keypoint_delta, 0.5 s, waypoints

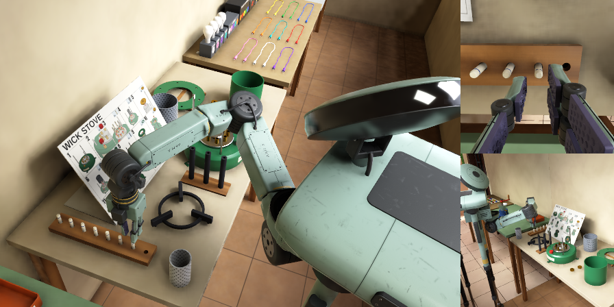R -187 861 602, 0 100 0, 95 0 -30, 21. Base. Camera 959, 7 67 74, 99 -10 0

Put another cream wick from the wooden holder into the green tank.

R501542501499499498498499498 B500500500
